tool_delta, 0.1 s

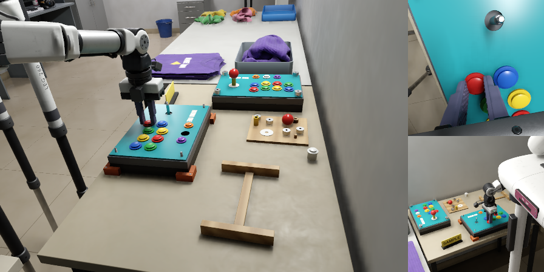R -191 411 775, 1 100 -1, 98 -1 -21, 22. Base. Camera 480, -4 52 85, 100 7 0

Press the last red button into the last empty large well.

R500500501500500500515
